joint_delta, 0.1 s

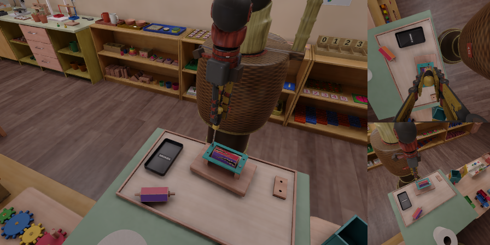R joints -5 -4 42 120 -1 22 -74, 382 33 933, 0 0 -100, -98 17 0, 24. Torso joints 272. Camera 853 170 1312, -67 -36 -65, -47 88 0

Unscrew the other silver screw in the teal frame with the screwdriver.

R502500501502505498188491
